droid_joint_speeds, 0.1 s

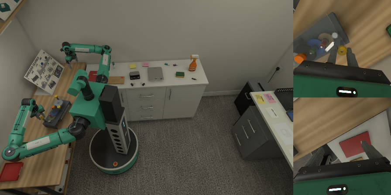R joints 114 79 -90 111 -77 110 -142, 457 -463 214, 1 0 -100, -8 -100 0, 110. L joints 97 41 -82 118 100 -99 -142, 481 145 140, 1 0 -100, 65 76 1, 27. Torso joints 519. Base. Camera -552 720 1406, 13 -60 -79, -98 -20 0

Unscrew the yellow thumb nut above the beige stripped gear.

[0.00, 0.00, 0.00, 0.00, 0.00, 0.00, 0.00, 0.00, 0.01, 0.04, -0.01, 0.03, 0.01, 0.07, 1.10, 1.00, 0.000, 0.000, 0.000, 0.00]
